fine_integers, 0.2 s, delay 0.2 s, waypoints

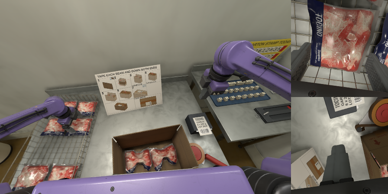R 402 -288 327, 0 0 -100, -100 0 0, 0. L 427 408 77, 0 1 -100, 100 -9 0, 94. Base. Head -4 54. Camera 123 -5 733, 59 -4 -81, -7 -100 0
40236,-28796,32706,22219,-22177,-28,0,42714,40790,7673,-23096,-21209,-22,9400,0,0,0,-687,9440

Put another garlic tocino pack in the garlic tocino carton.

40233,-28793,32703,22083,-22285,-161,0,42715,40694,3359,-23614,-20657,35,9400,3,0,2,-681,9435
